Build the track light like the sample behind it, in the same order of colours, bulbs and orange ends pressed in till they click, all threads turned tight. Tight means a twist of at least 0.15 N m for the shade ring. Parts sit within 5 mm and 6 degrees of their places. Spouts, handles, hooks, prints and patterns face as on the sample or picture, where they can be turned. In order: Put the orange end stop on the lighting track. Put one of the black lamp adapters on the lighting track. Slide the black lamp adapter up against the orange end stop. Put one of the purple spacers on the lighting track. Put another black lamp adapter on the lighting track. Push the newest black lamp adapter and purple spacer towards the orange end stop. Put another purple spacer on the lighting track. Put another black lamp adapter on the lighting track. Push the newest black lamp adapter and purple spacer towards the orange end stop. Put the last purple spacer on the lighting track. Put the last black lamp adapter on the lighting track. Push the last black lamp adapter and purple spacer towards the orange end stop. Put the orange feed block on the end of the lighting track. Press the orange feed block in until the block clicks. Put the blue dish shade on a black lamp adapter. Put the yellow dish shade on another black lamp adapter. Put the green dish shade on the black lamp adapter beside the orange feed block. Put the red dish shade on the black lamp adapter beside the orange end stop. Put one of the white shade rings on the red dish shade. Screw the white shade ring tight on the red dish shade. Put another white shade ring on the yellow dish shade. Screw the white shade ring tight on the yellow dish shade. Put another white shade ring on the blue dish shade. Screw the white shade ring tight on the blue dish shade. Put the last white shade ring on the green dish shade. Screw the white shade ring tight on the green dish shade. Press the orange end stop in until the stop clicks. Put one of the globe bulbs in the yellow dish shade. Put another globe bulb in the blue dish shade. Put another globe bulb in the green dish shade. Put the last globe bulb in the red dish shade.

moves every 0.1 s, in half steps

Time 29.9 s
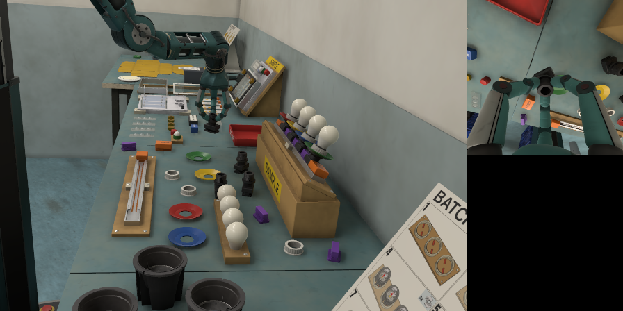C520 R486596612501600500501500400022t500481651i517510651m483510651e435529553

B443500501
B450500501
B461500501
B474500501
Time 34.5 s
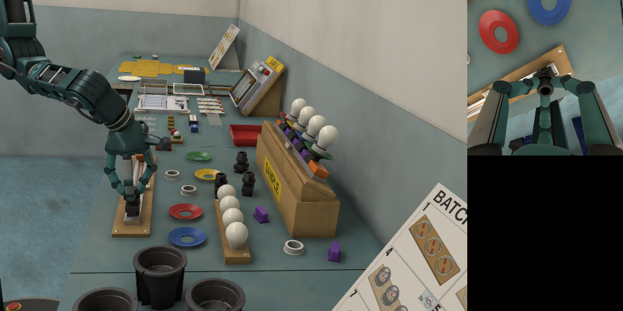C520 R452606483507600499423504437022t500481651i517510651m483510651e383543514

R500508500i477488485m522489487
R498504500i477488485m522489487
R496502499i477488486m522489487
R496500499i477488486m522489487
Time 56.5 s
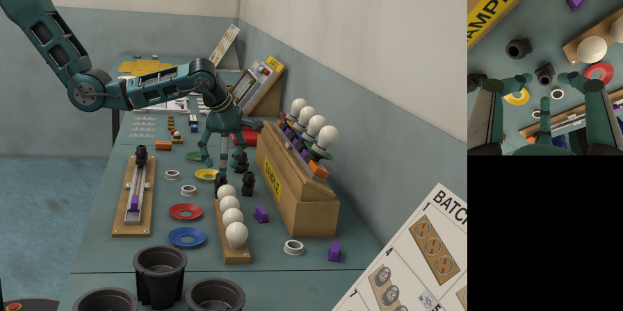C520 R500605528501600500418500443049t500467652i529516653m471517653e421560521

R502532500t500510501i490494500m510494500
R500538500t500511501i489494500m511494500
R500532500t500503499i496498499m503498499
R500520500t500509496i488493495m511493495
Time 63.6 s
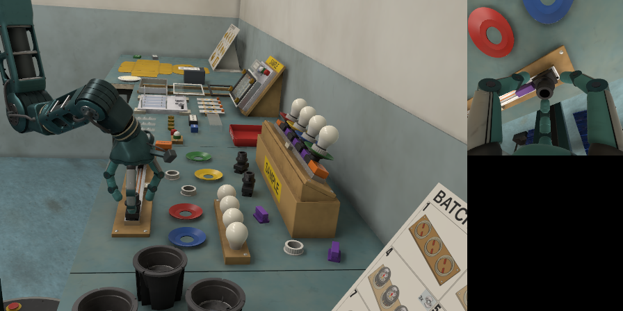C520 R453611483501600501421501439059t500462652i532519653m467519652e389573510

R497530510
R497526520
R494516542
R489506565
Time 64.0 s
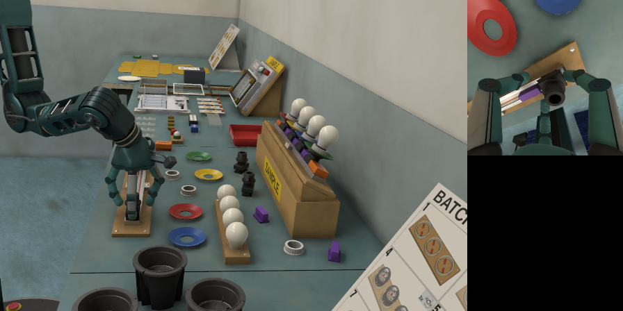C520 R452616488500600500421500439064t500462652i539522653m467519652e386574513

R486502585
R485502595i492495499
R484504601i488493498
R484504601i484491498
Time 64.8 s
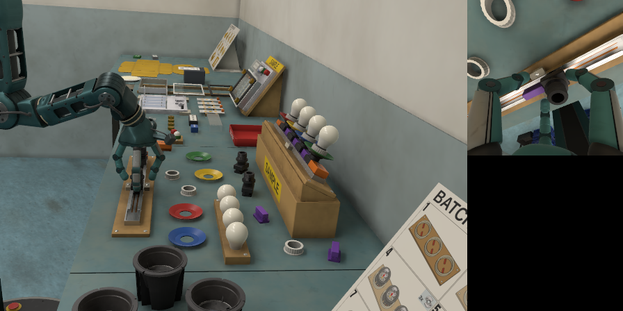C520 R447616526500600499421499439065t500462652i540523653m467519652e370575524

R484504597i478488495
R486502589i479488495
R488500569i481489495
R491500549
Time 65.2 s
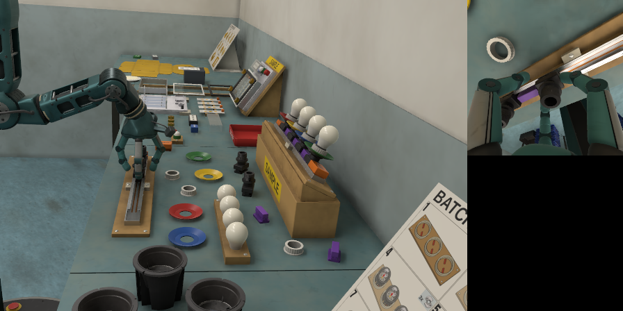C520 R445616541500600499421500439058t500462652i530518652m467519652e368575523

R494500529
Ri487492496
hold
hold
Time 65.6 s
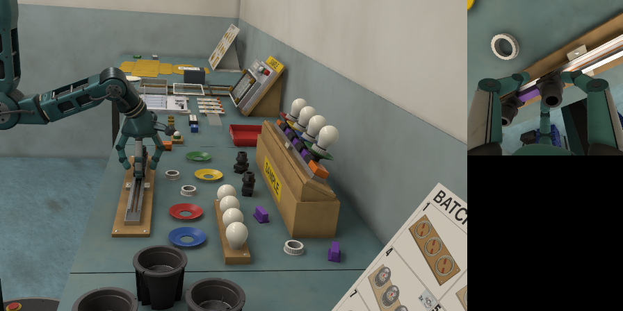C520 R445616542501600499421500439060t500462652i533519653m467519652e367575523

R496502512502500500500
hold
Ri485491495
hold
R499500510t500501500i489494497m501500500
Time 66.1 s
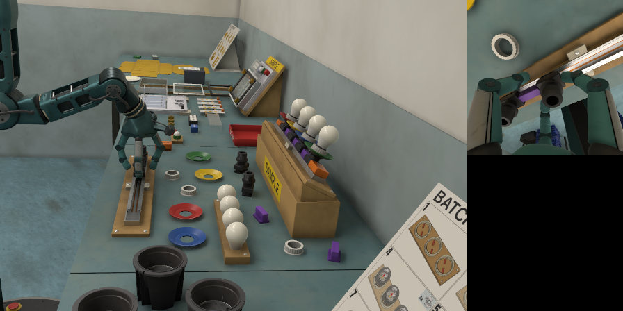C520 R445616542501600499421500439060t500462652i533519652m467519652e367575523

R501500494t500507500i496498499m506497500
R503500476t500502500i497498499m501499500
R503486476t500506498i490494497m508495498
R502464486t500515495i480489493m519489493
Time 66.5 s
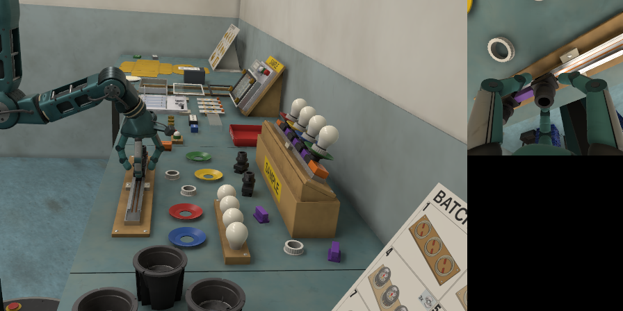C520 R445614539500600500421500439048t500467651i527516651m472516651e368575523

R501440496t500522492i473484488m527484488
R500424498t500499502i503502503m498501502
R500436500t500494503i507504505m495503504
R500458500t500493504i512507507m489506506
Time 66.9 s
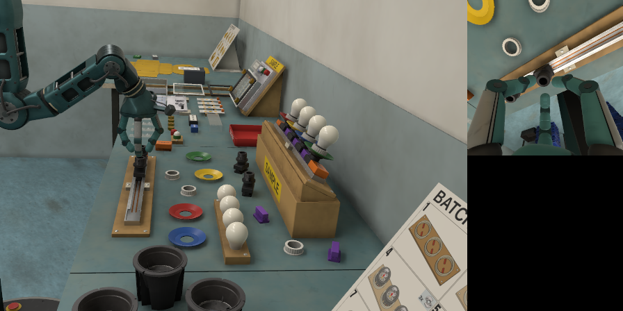C520 R445601538501600500421501439034t500472651i521512651m479512651e373575523

R500482500
Rt500500501
hold
hold
B502500500
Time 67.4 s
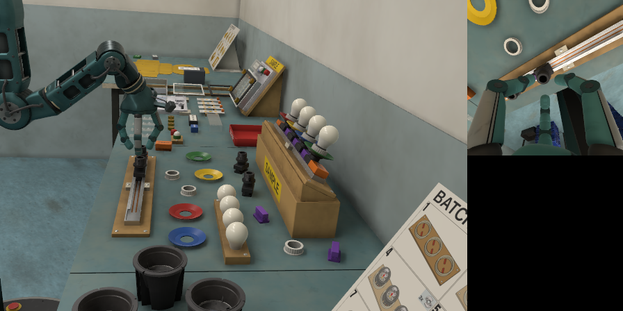C520 R445599538500600500421500439039t500472653i524514653m476514653e374575523

B511500500
B525500499
B540500499
B551500498
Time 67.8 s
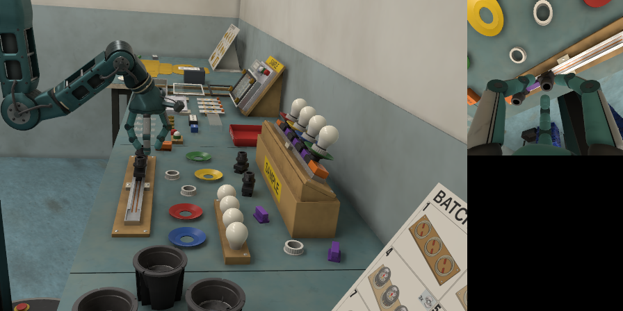C520 R453599538501600500421501439039t500472653i524514653m475514653e383575523

B558500498
B561500498
B559500498
B554500498
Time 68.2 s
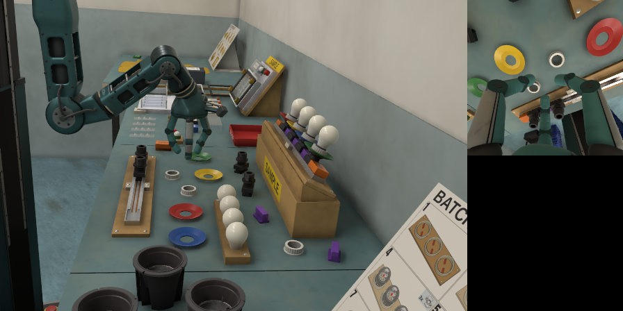C520 R480599537500600500420500439039t500472653i524514653m475514653e409575522

B545500498
B533500499
B518500499
hold
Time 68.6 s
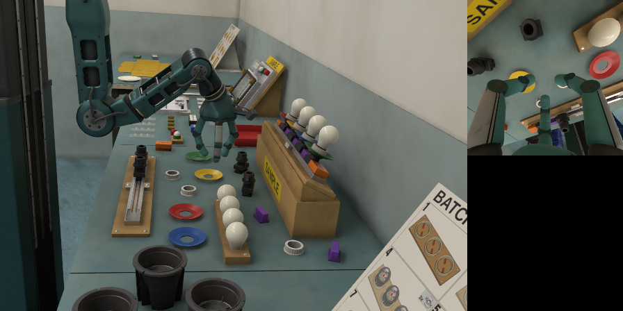C520 R496600536500600500420500440039t500472653i524514653m475514653e424575522

hold
hold
hold
hold
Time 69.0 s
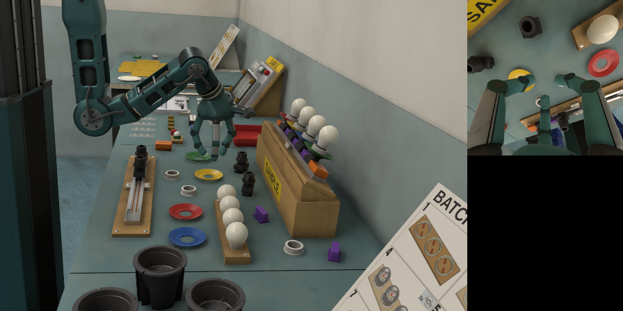C520 R494599536501600500420501440039t500472653i524514653m475514653e423575522

hold
hold
hold
R498478498
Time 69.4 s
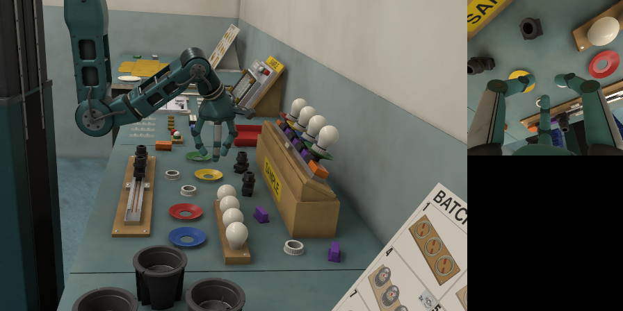C520 R494599536500600500420500440039t500472653i524514653m475514653e423575522

R505456493
R518434474500504500500
R531424452498506500500
R545438422496510497500
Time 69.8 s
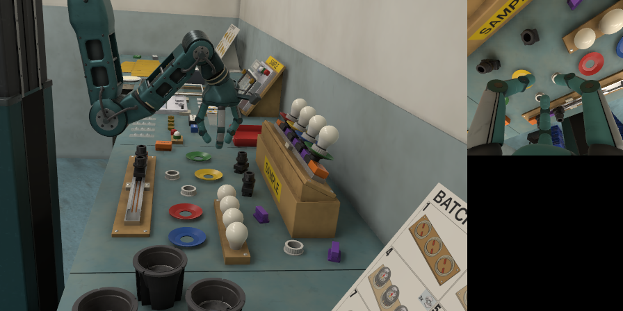C520 R498587530501600500419501442039t500472653i524514653m475514653e434574521

R561462397496512497500
R572484387498512498500
R580494388496512497500
R585500395496512497500
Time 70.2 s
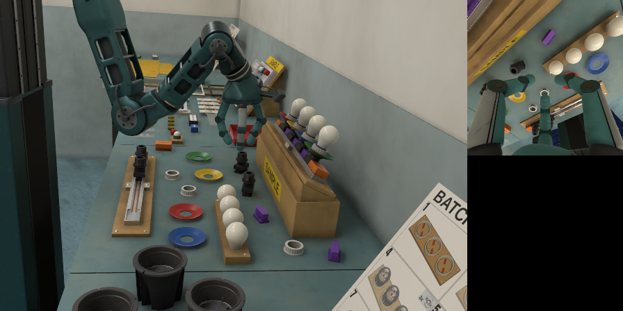C520 R512582507503600498414501449039t500472653i524514653m475514653e450570513

R593500400497512495500
R598500405497512495500
R604502407495512495500
R607502410495512493500
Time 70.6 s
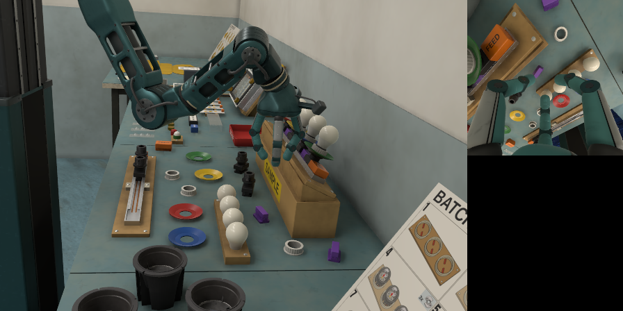C520 R532582486504600496410502457039t500472653i524514653m475514653e464562503

R607508414497512494500
R604526420497512494500
R597548425497512495500
R577578440497510495500
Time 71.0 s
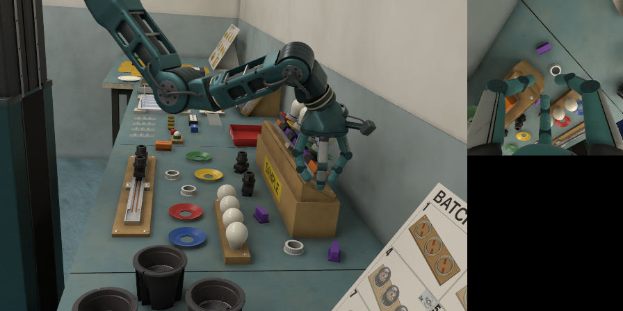C520 R553587468506600494406503465039t500472653i524514653m475514653e477549494

R556598457495510493500
R536606475495508493500
R520600489497506495500
R508576497
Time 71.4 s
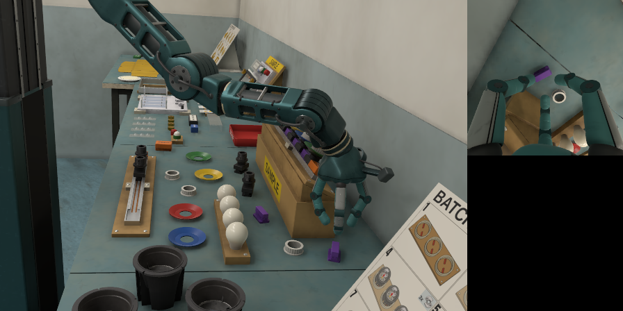C520 R561607461508599492405505471039t500472653i524514653m475514653e482541490

R504544503
R502520502
hold
hold
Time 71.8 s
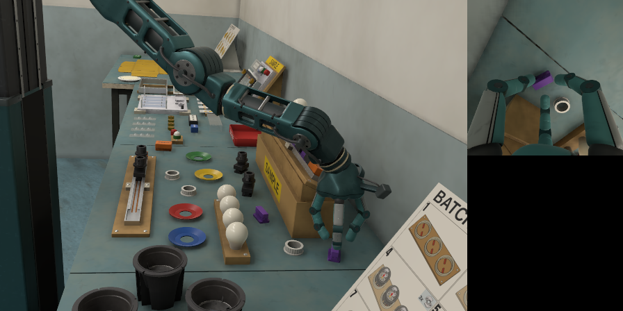C520 R562613461508599492405506471039t500472653i524514653m475514653e484539489

hold
hold
R500514502
R501526504500500498500
R503530505
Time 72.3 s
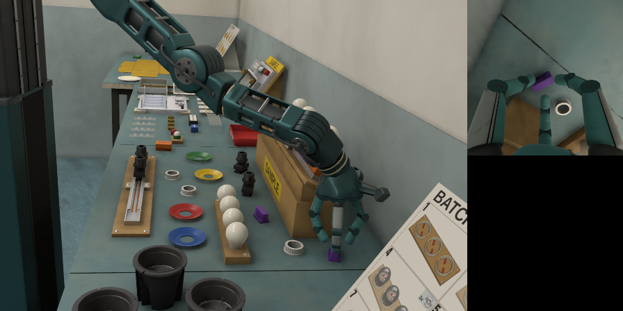C520 R562616461509599492405506471039t500472653i524514653m475514653e485537489

R498524502e532440484
R496512499e522456489
Re507484495
hold
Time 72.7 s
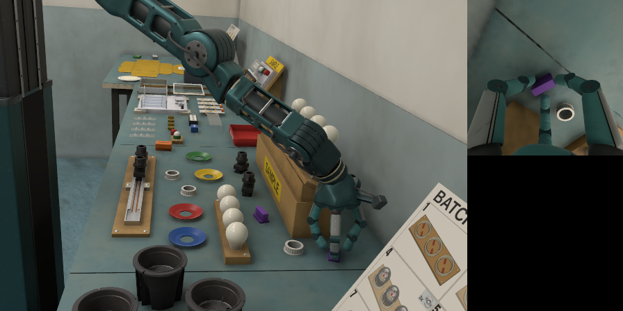C520 R562619461509599492405506471039t500472653i524514653m475514653e489529487

hold
hold
hold
Rt500508502i497498500m506497501
hold
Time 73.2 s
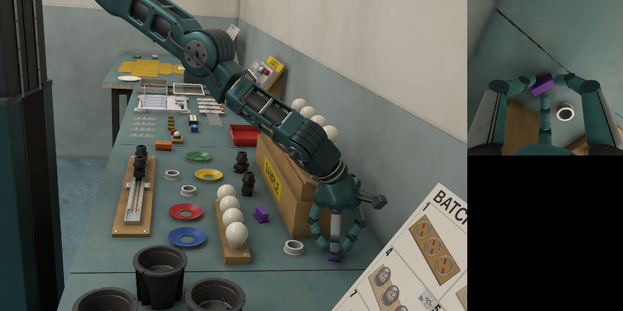C520 R562619461509599492405507471035t500475654i523513653m477513653e489529487

Rt500509501
Rt500511498m506496500
Rm507496500
Rm508496499
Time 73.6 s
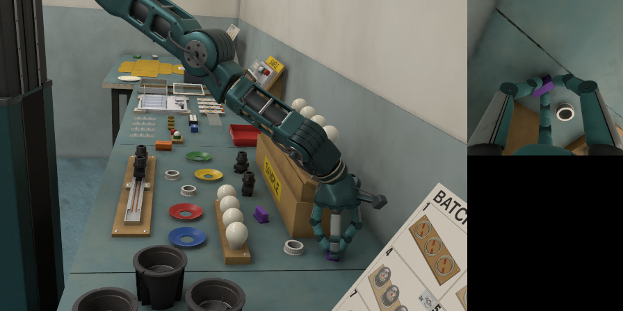C520 R562619461509599492405507471022t500486653i521512653m483510654e489529487

Rt500504499m508495498
Rt500505498m509495497
Rt500507497i499499500m509495497
Rt500509496i498499499
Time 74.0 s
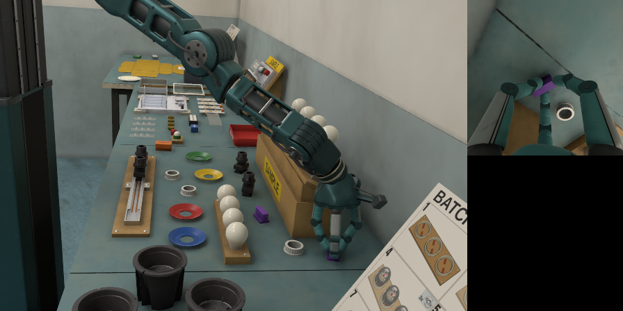C520 R562619461509599492405506471021t500486653i521512653m485509655e489529487

Rt500511495i497498499
Rt500511495
hold
hold
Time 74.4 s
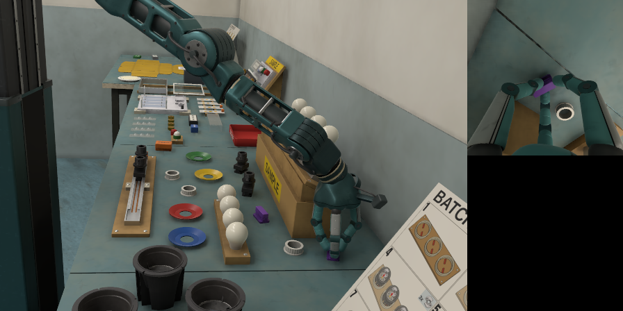C520 R562619461509599492405506471020t500488653i521512653m484509655e489529487

hold
R502500500
R504498501e494514503
R504494503502498498500e487524504
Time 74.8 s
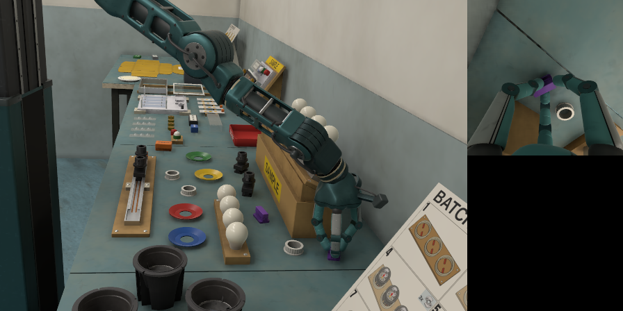C520 R562619461509599492405507471020t500488652i521512653m484509655e489530487

R504488503502496498500e483530506
R502484502502494498500e481534507
R497482504502496500500
R490480503502496502500
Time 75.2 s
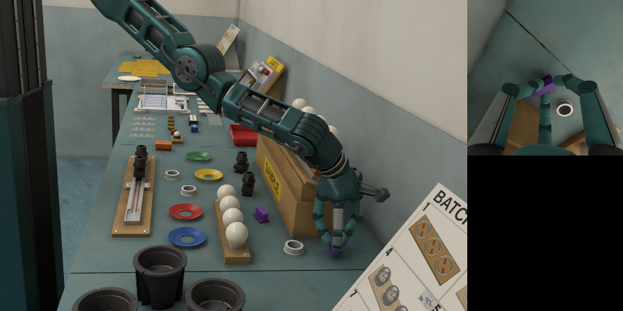C520 R562615462510599494406507468020t500489652i521512653m483510656e485537488

R485478504
R479480503500500502500
R477480503499500504500
R480482501499500504500
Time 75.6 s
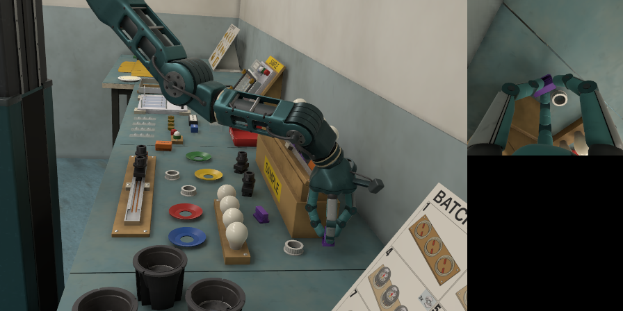C520 R558611463508599494406506467020t500489652i521512653m483510656e479545491

R484486500
R488492500500502502500
hold
hold
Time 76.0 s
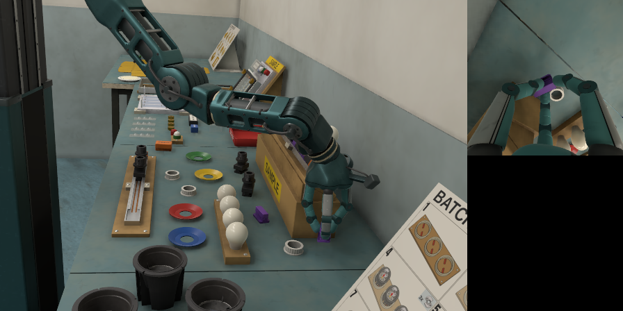C520 R556609463507600493405505468020t500489652i521512653m483510656e477548492

hold
R485490504500496502500
R469478508502494502500
R443462514503492505500
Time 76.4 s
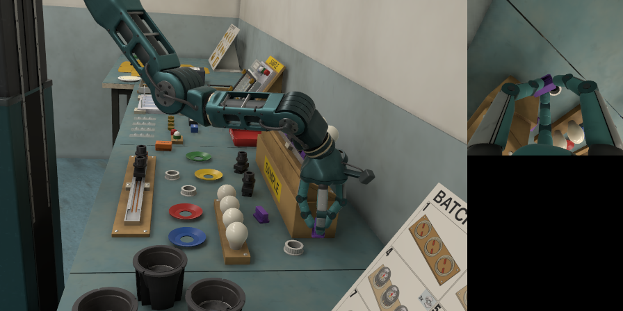C520 R551606464506600494406504465020t500489652i521512653m483510656e474550493

R425450520505488507500
R410446522507486509500
R406452523507486509500
R419472519505490507500
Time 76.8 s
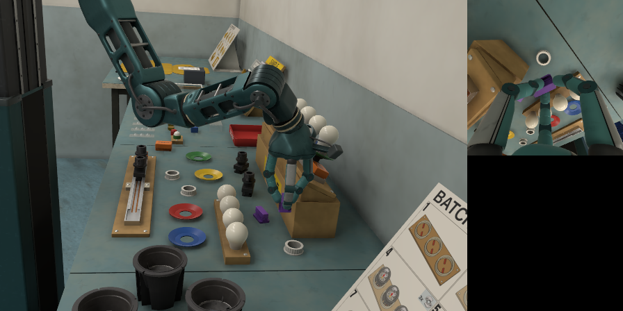C520 R533596469502600498410501456020t500489652i521512653m483510656e464559495

R439490516505494507500
R466500509503496505500
R489504505
hold
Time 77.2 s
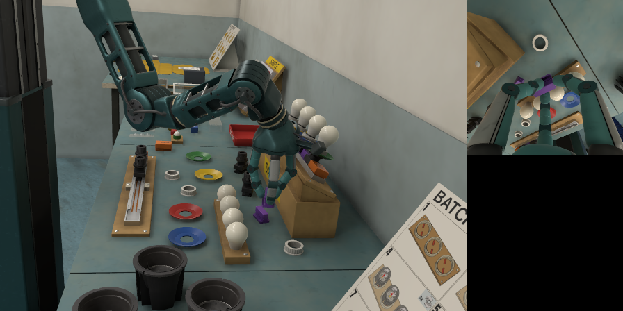C520 R526596471500600500411500454020t500489652i521512653m483510656e459562496

hold
hold
hold
B496500500
B485500500
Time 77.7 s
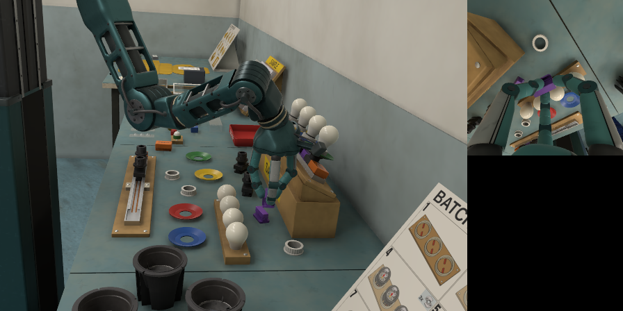C520 R526596471500600500411500454020t500489652i521512653m483510656e459562496

R498498500 B470500500
B456500500
B447500501
B443500501
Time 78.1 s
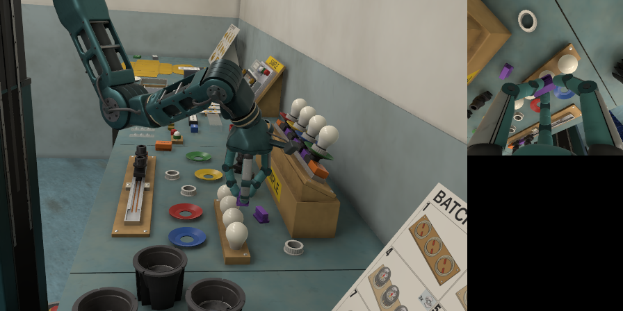C520 R510596471499600500411500454020t500489652i521512653m483510656e443562497

B445500501
B453500500
B465500500
B481500500
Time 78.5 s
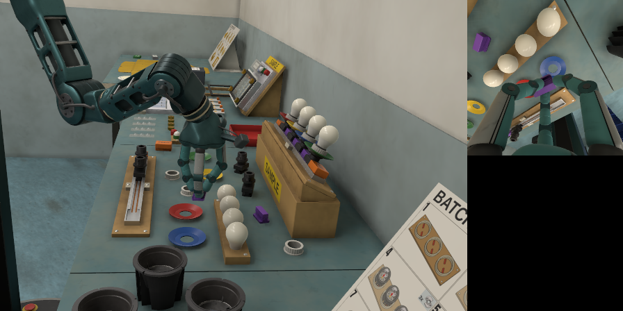C520 R488595472500600500411500454020t500489652i521512653m483510656e422562498

hold
hold
hold
hold
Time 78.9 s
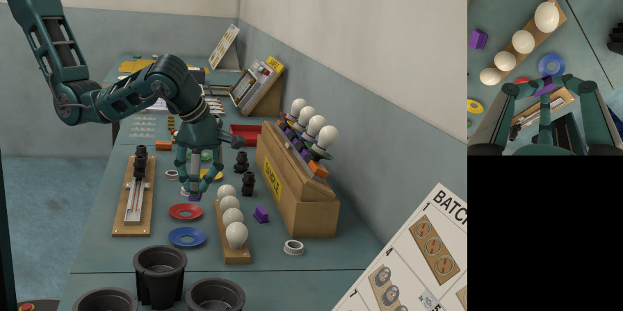C520 R488596473500600500411500454020t500489652i521512653m483510656e421562498

hold
hold
hold
hold
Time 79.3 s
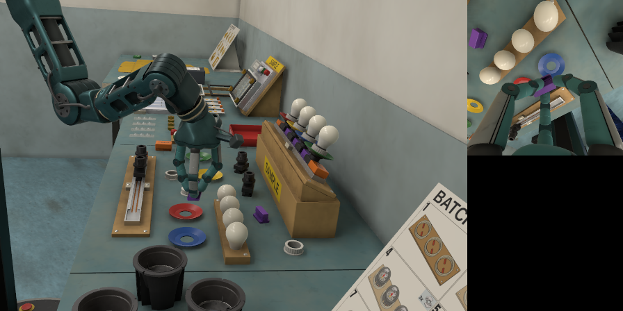C520 R488595472500600500411500454020t500489652i521512653m483510656e421562498

R477508507501498496500
R443516514499494492500
R410524522496488487500
R391530527497484481500
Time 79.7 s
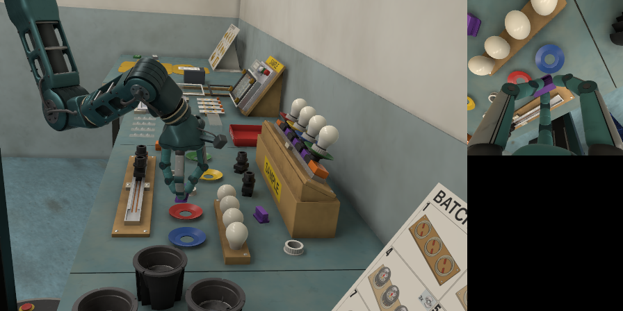C520 R478599475505600499414504450020t500489652i521512653m483510656e410568503

R389538529497484479500
R397542526497486481500
R418540521496488487500
R441536516497492492500
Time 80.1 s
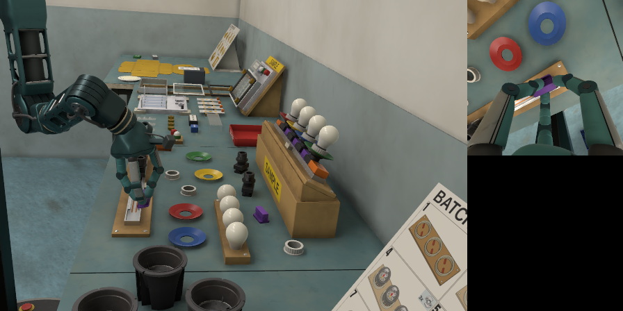C520 R457607481519598497421514441020t500489652i521512653m483510656e388575517

R469526508499496496500
R488518502
R496510499
R498508500
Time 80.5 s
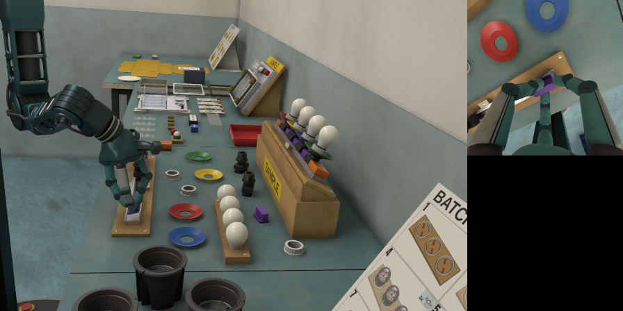C520 R452611482522598497422515439020t500489652i521512653m483510656e384575521

hold
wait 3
R500500500
hold
hold
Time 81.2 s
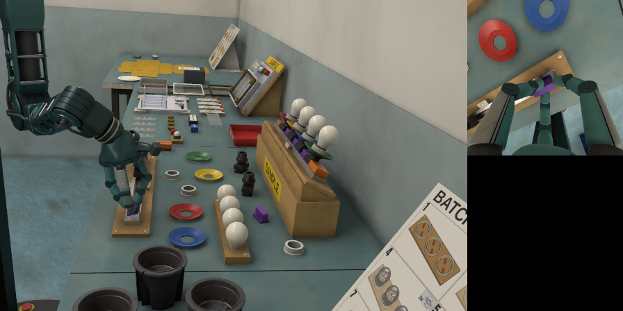C520 R452611482521598497422515439020t500489652i521512653m483510656e384575521

R502500500497498510500
R506500501495496520500
R508500501497496524500
R508502501497496522500
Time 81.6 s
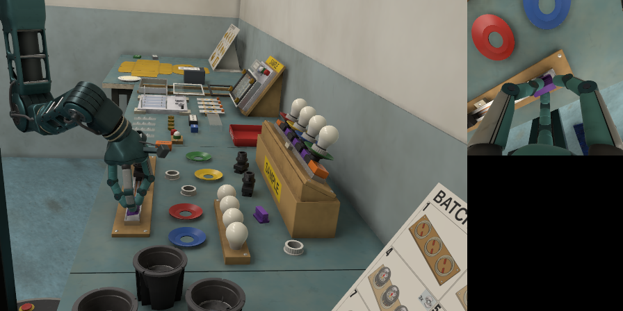C520 R453611482510599495422505438020t500489652i521512653m483510656e388575518

R506504501498498514500
R502508500
R500508500
R498508502
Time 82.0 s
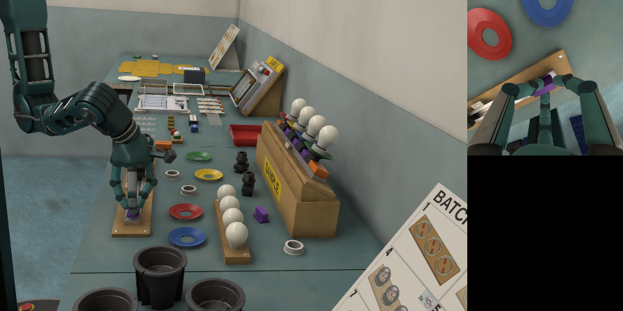C520 R453613482504600494422500437020t500489652i521512653m483510656e390575516

R498506500
R498504500
R496500499
R496500499
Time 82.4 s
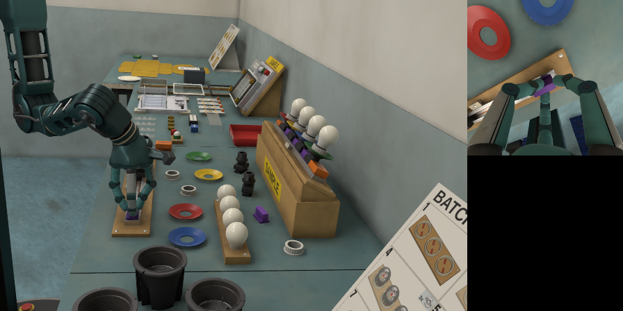C520 R453614482504600494422500437020t500489652i521512653m483510656e389575517

R498502500499500504500
R502506500499500510500
R506512501498500514500
R508514501498500516500
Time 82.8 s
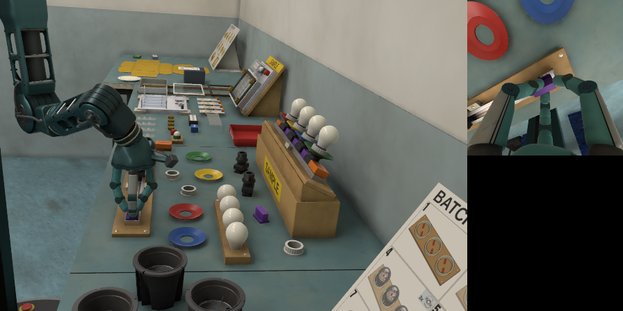C520 R453615482499600494423495437020t500489652i521512653m483510656e391574515

hold
R502502500t500499501i499500500
Rt500498501
Rt500498501
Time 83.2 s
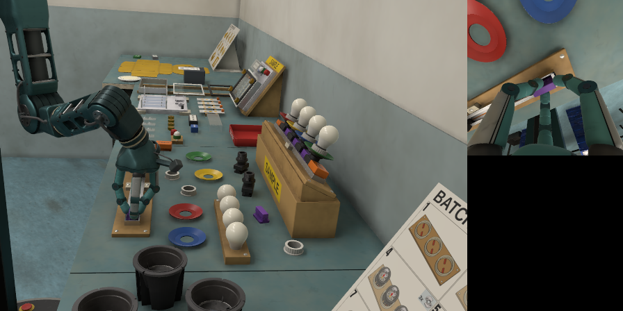C520 R454616482494600493423491437021t500487653i521512653m484509655e393574515

Rt500499499i498499499
Rt500502498i497498498
Rt500504497
hold
